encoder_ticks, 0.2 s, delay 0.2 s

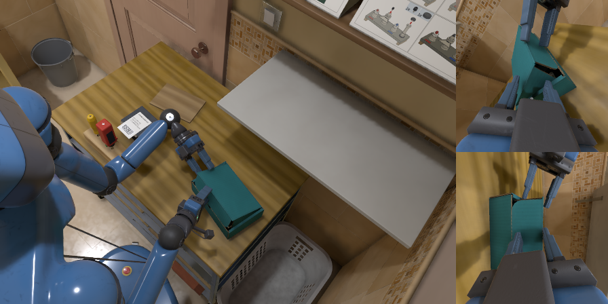R joints -36 -14 125 -5 -44 -85, 460 47 125, 77 49 -40, 34 21 92, 43. L joints 18 9 97 69 -103 -136, 508 146 110, 17 -90 -41, -58 24 -78, 51. Torso joints 675. Base. Camera 212 -401 1241, 31 43 -85, 87 -49 7
1636,1888,3466,1991,1543,1082,43,2258,2156,3150,2828,874,503,51,675,0,0,2048

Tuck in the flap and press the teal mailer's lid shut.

1665,1918,3470,2035,1369,1040,42,2270,2169,3175,2840,844,534,52,674,0,0,2048
